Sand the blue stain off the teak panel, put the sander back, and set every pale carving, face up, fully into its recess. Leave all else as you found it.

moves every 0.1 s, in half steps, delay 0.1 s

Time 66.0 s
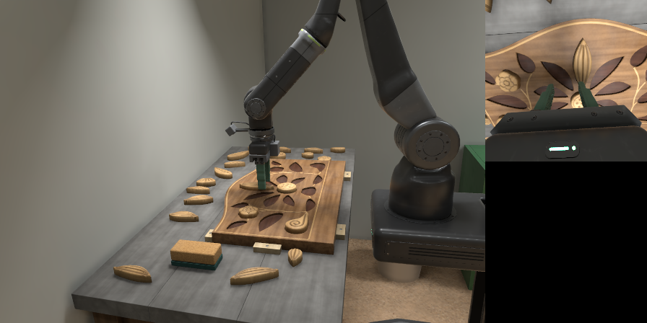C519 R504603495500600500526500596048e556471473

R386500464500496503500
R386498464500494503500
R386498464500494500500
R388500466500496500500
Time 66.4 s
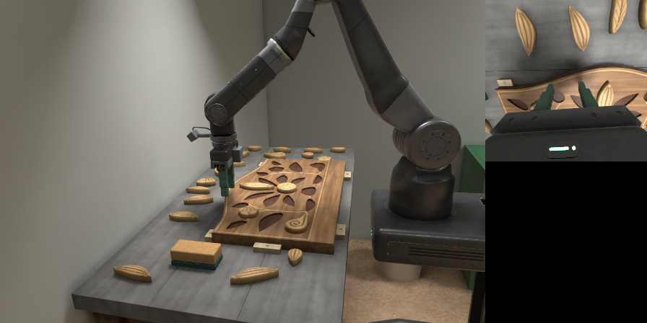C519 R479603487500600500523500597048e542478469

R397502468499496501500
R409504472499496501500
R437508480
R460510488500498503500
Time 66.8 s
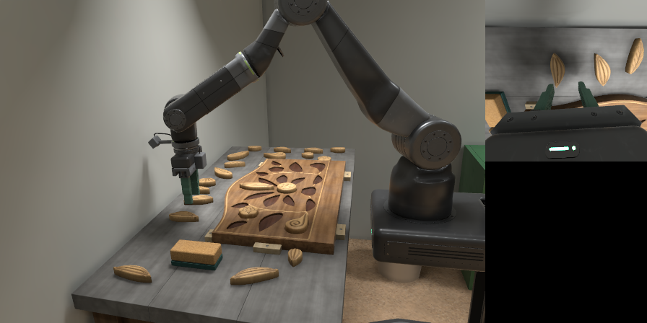C519 R457603480501600500520500598048e529489466

R481506494
R496504499
R501502501
hold
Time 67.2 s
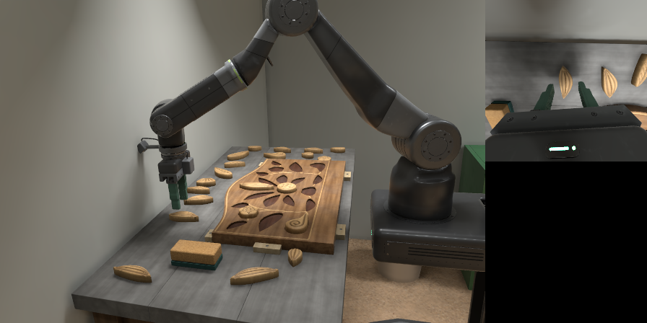C519 R451605479500600500519500598048e525492465

hold
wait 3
R504498501
hold
hold
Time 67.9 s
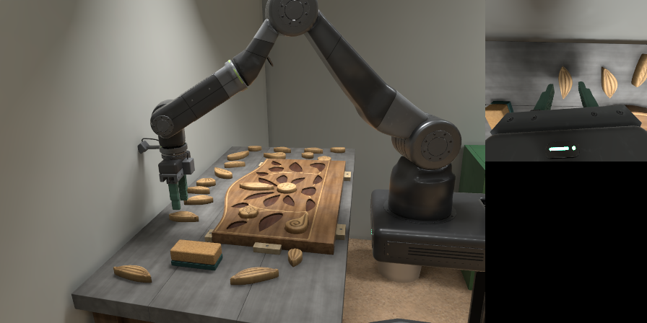C519 R451605479500600500519500598048e525492465

hold
R503506500
R503518500
R504530498
R504534498
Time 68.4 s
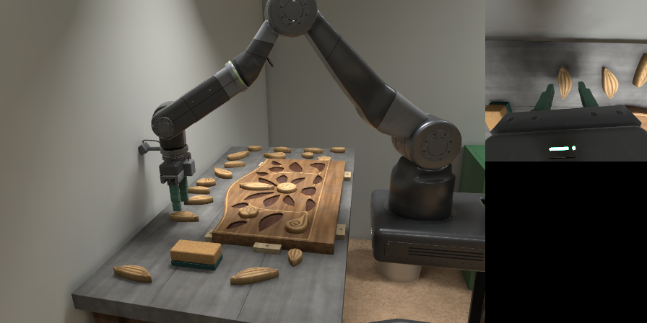C519 R452607479500600500519500598048e525493465

R503530500
R500522500500500500474
R501512501
R503504500
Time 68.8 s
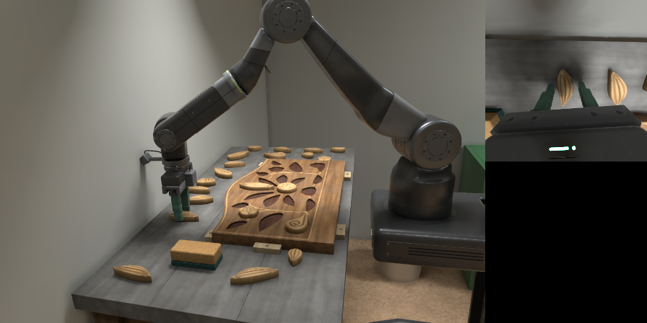C519 R452614478500600500519500598048e522496464

hold
hold
hold
R501496501
R501488501
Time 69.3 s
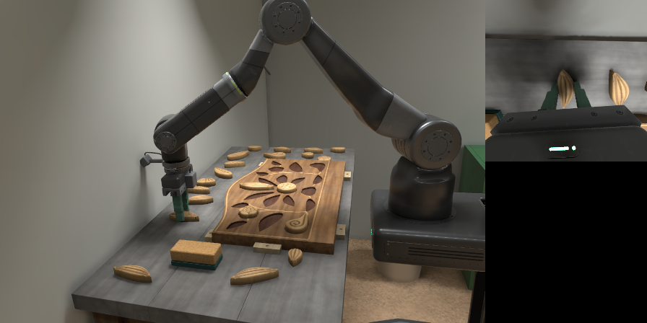C519 R452615478500600500519500598031e522496464

R501478501
R503466500
R506456500500496500500
R520452502500488500500
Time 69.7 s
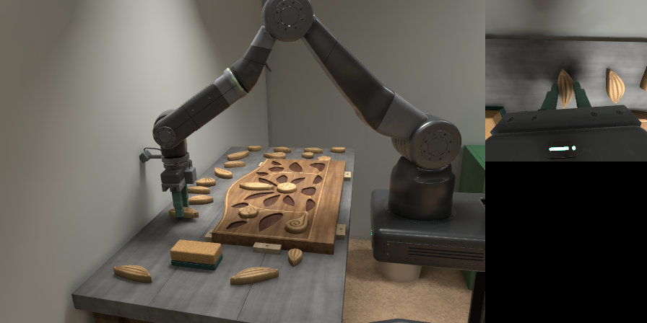C519 R452611479500600500519500598031e523494464

R540458504500476500500
R567468507500458500500
R594480510500442500500
R615490510500428500500
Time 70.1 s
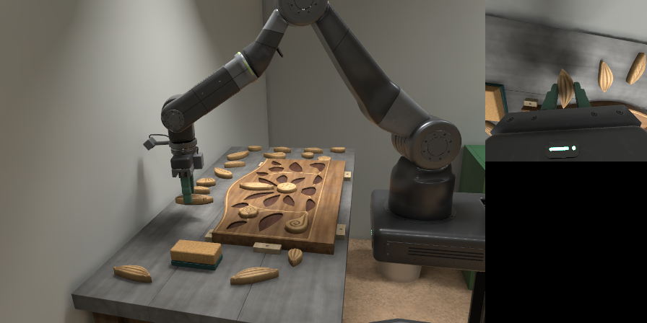C519 R460602479500600500500500600031e532486465

R625496511500420500500
R628498511501418499500
R627500512501418499500
R619502511500424497500
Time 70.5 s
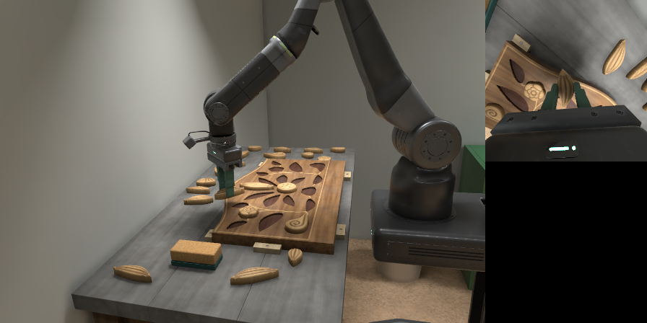C519 R485601481499600500446500584031e547475466

R605506509500434497500
R578508506500450500500
R550510505500468500500
R524510503500484500500
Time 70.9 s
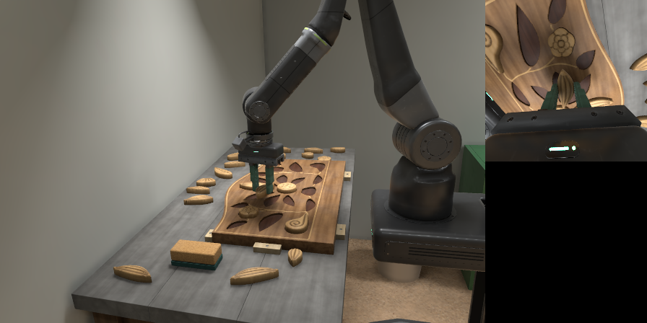C519 R507602483500600500413500549031e559469467

R510508501
R503504500
hold
hold
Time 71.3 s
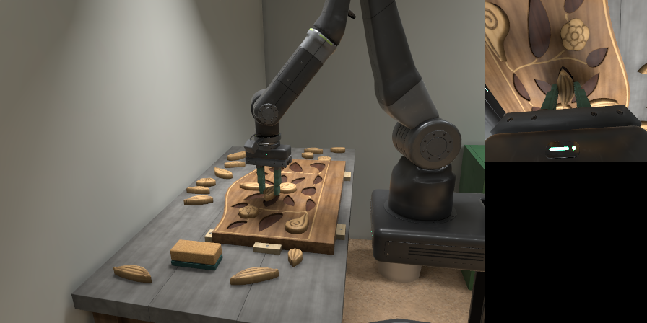C519 R510604484500600500410500543031e560469467

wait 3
R500500500
hold
hold
R501498499500498500500
hold
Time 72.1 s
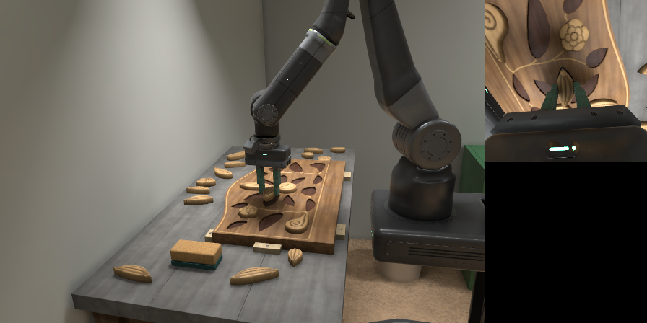C519 R510604484500600500410500543031e559469467

hold
R501502501
R501506501
R501512501500502500500
R501516501
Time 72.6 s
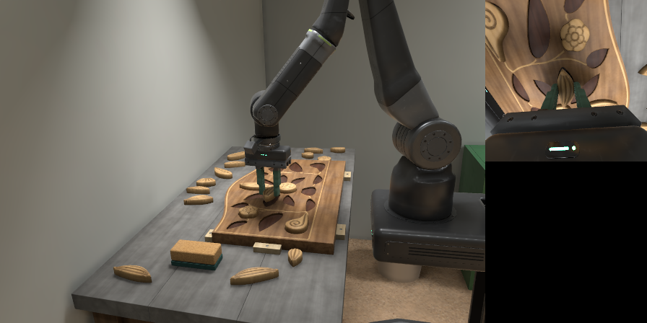C519 R510605484500600500409500542031e559469467

R503516500
R503516500
R503512500
R501508501
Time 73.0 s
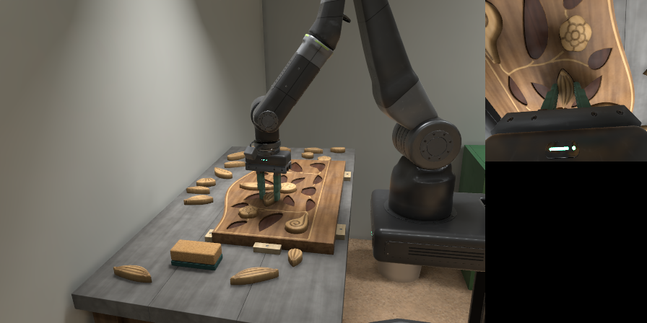C519 R510609484500600500410500543031e555471467

hold
hold
hold
R500500500
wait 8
R501500501500500500510
R501500501500500500506
hold
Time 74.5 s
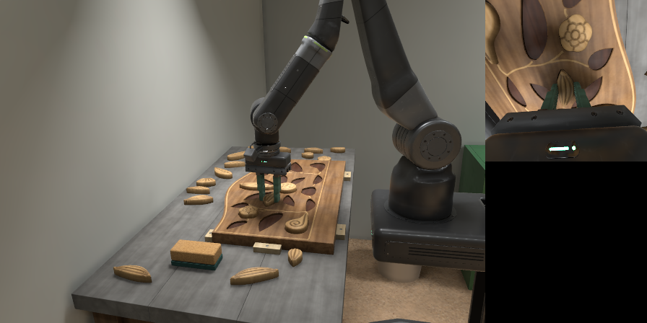C519 R510609484500600500410500543031e555471467

hold
R501498499
R501498499
R503496500
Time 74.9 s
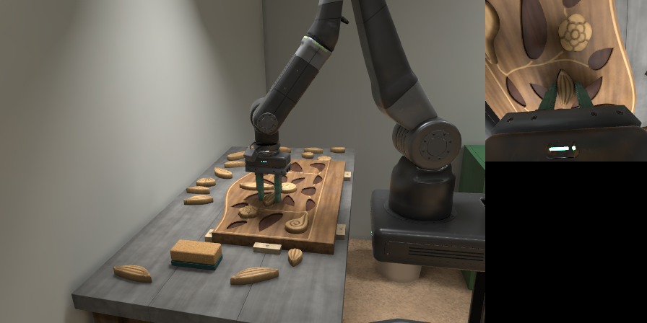C519 R510609484500600500410500543037e555471467

R503494500
R503486497
R502478491
R503474476500498500507
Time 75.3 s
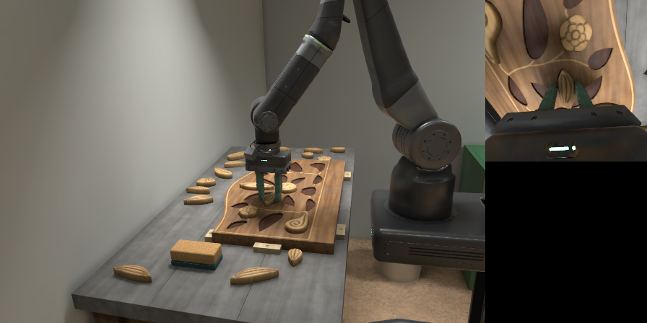C519 R510608484500600500410500543037e556470467

R508476453500496500500
R513482426500494500500
R517490404500492500500
R517496389500492500500
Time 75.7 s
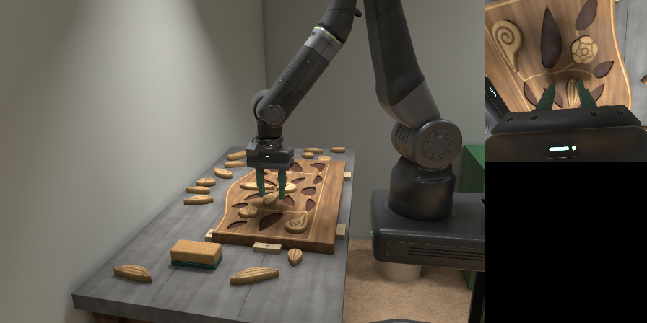C519 R512603474500600500409500541044e562468463

R518500382500492500500
R518500382497490500500
R517500380497490500500
R517500386497492500500
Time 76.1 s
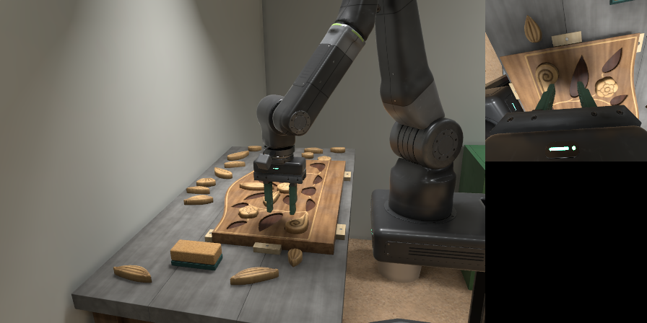C519 R515603450500600501406500535044e567467452

R516504396499492499500
R513508417499494499500
R508510440499496501500
R505510467
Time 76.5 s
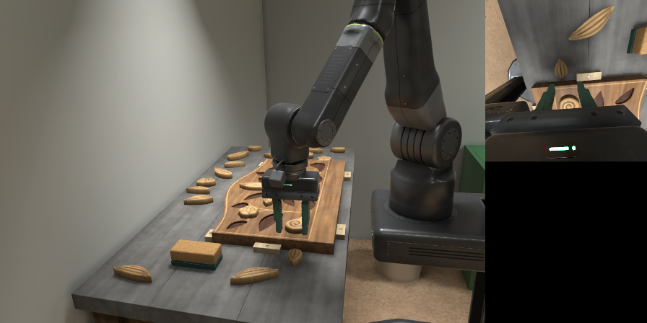C519 R518604428500600501404500530044e568468443

R502508486499498499500
R500504497
hold
hold
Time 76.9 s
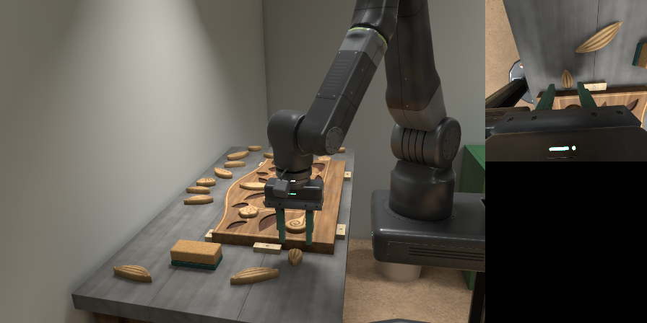C519 R519605423500600500404500528044e567469440

R501500501
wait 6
R500498503
hold
hold
R501500501
hold
R501508501
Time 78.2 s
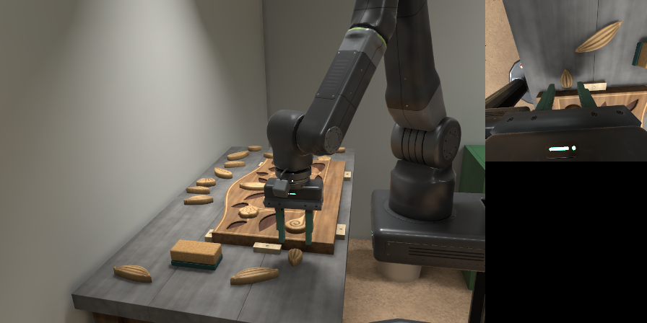C519 R519605423500600500404500528044e567469440

R501518501
R500530503
R500536503
R501532501
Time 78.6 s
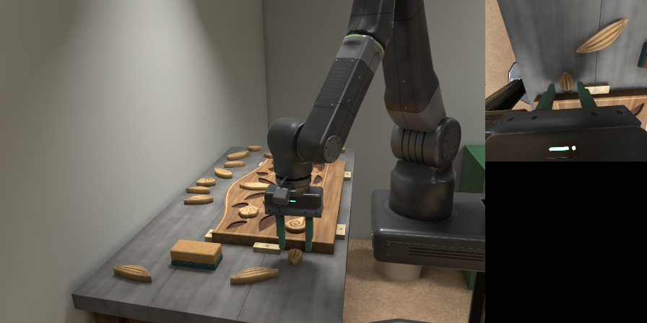C519 R519610423500600500404500528044e564471438

R501522501499500501475
R501512501
hold
hold
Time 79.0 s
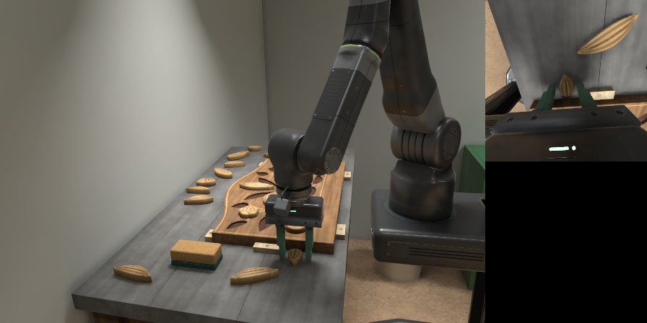C519 R519615423500600500404500528044e560474435

hold
hold
R501496501
R501490501
R500480503
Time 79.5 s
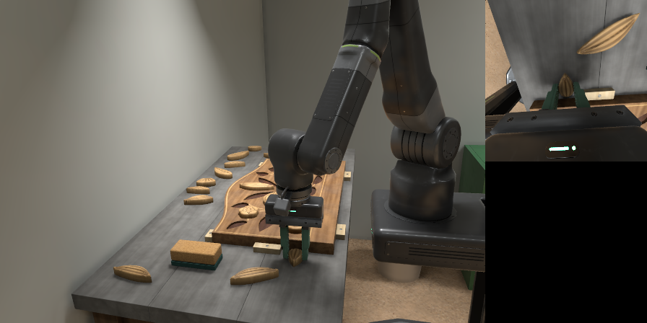C519 R519614423500600500404500528028e560474435

R500468503
R500458506500502500500
R497454516500508500500
R487456532500516500500
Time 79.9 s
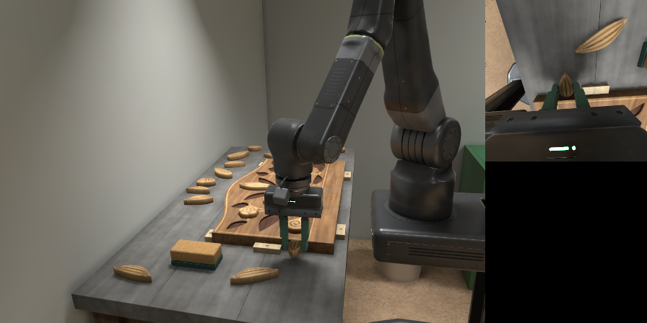C519 R519608423500600500404500529028e565471438

R476468554500528500500
R465482574500538500500
R456492590501546499500
R454496599503552500500
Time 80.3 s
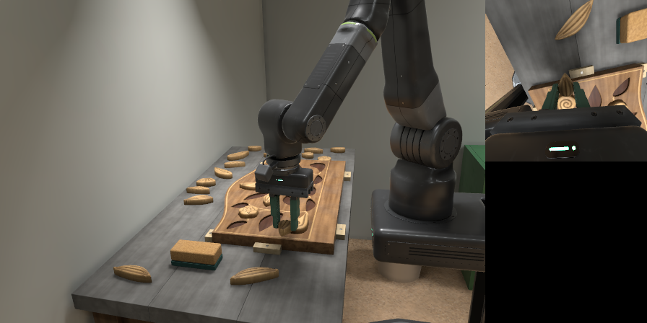C519 R514601434500600499411500547028e567468446

R453500603501554501500
R453500603501554501500
R453500603501554501500
R452500600501552501500
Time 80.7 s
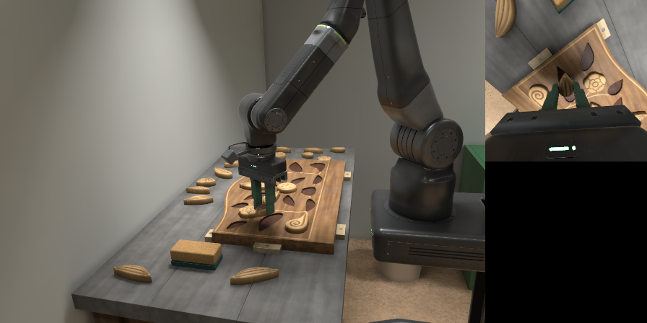C519 R504601455500600499436501577028e560469455

R455502594500550500500
R460506583501544499500
R472510561503532500500
R483512539501520501500
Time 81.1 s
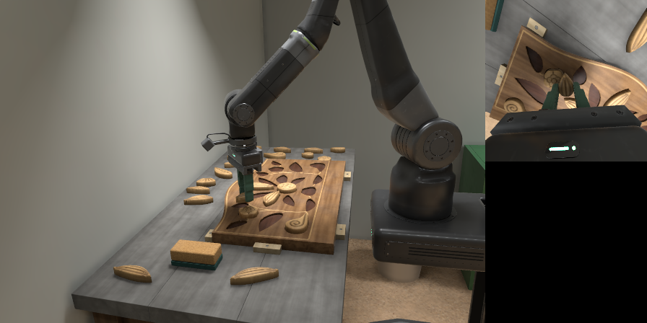C519 R494602475500600499468501595028e552472463

R494510519501510501500
R499508507
hold
hold
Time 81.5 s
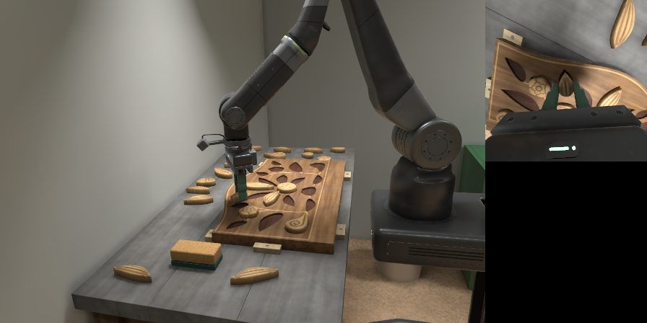C519 R491604480500600500477500597028e549474465

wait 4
R501498499
hold
hold
hold
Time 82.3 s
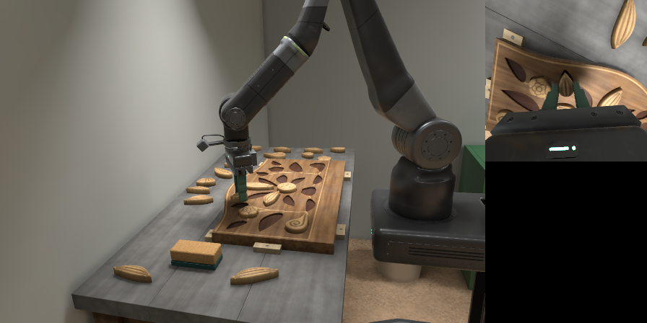C519 R491604480500600500477500597028e549474465

R503502500
R503506500
R503512500
R501514501
R501516501499502501500
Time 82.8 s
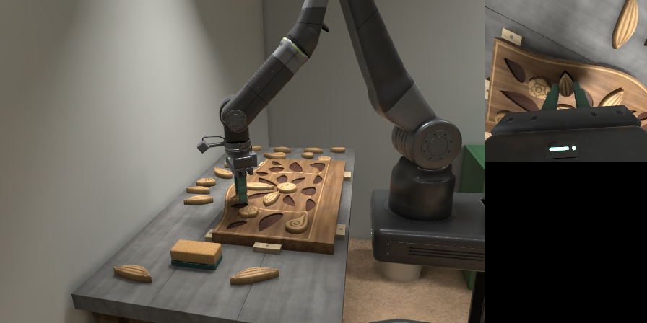C519 R491606480500600500477500597028e548475465

R503516500
R503512500500500500500
R503508500
R503504500
